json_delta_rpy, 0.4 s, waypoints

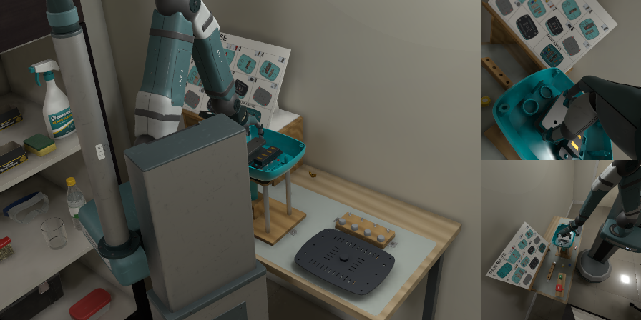R 255 -365 274, 2 1 -100, 41 -91 0, 62, tips 14 2 124, 21 42 64, 3 115 125. Base. Camera -1015 438 1194, 72 -44 -54, -56 -82 -7

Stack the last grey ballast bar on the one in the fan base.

{"arm": {"position": {"x": 1.0, "y": -0.6, "z": 0.0}, "rotation": {"roll": 1.2, "pitch": -1.6, "yaw": -2.5}, "grip": 0.48, "thumb": {"thumb_x": -0.5, "thumb_y": 12.4, "thumb_z": 0.2}, "index": {"index_x": 0.1, "index_y": -0.4, "index_z": 0.4}, "middle": {"middle_x": 0.2, "middle_y": -13.9, "middle_z": 3.3}}, "base": {"forward": 0.1, "left": 0.0, "turn_left": 0.0}}
